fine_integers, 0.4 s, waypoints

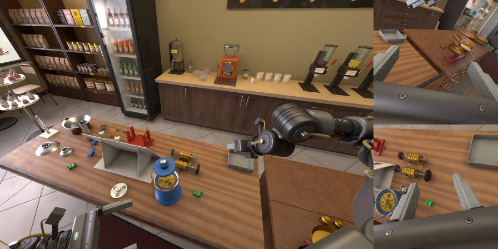R 479 -370 361, 68 0 -74, -18 -97 -16, 55. L 312 64 394, 7 -99 -11, -98 -9 20, 110. Base. Camera 132 -28 818, 75 -25 -61, -32 -95 0
47905,-36966,36136,-28272,3575,-11000,5453,31175,6439,39396,14349,-10942,10617,11000,0,0,0

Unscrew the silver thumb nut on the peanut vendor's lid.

50590,-31125,35203,-30264,7453,-4960,5453,31166,6462,39419,14346,-10948,10620,11000,5,0,2
